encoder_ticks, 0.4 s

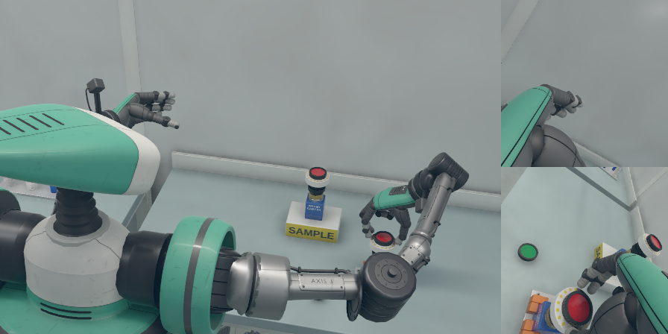R joints 55 73 -34 66 110 -97 -83, 451 -499 143, -1 0 -100, 27 96 0, 50, tips 15 14 124, 24 79 125, 6 80 125, -10 40 66, -21 39 60. L joints 35 -1 -19 135 14 -81 87, 482 -14 374, 38 -90 -20, -92 -38 -1, 96, tips 15 12 123, 21 -106 124, 4 -106 125, -13 -107 122, -28 -104 102. Torso joints 268. Base. Camera -754 -450 1126, 81 17 -57, 21 -98 1
2675,2878,1656,2796,3302,939,1106,50,15,14,124,24,79,125,6,80,125,-10,40,66,-21,39,60,2446,2032,1830,3579,2203,1131,3033,96,15,12,123,21,-106,124,4,-106,125,-13,-107,122,-28,-104,102,268,0,0,2048

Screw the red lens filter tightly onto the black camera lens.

2678,2877,1656,2793,3299,937,1106,39,15,19,124,24,74,125,6,70,125,-10,40,66,-21,39,59,2446,2032,1830,3579,2203,1131,3033,96,15,12,123,21,-106,124,4,-106,125,-13,-107,122,-28,-104,102,268,0,0,2048
